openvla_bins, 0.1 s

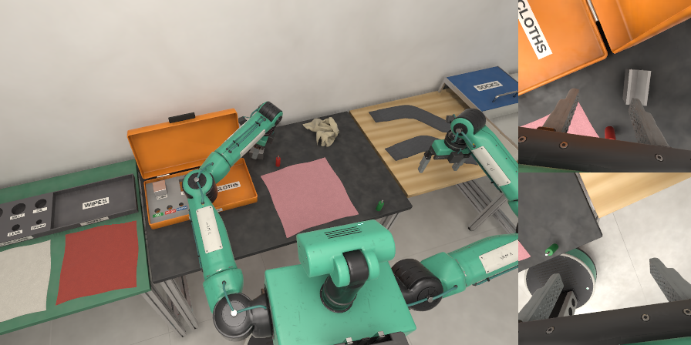R 614 -16 1155, 0 61 79, 100 -6 4, 110. L -8 -93 1376, -23 56 80, 27 -75 60, 64. Base. Camera 1142, 0 -61 -79

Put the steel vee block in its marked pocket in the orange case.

128 128 128 128 128 128 255 125 116 139 129 121 123 148 128 128 128
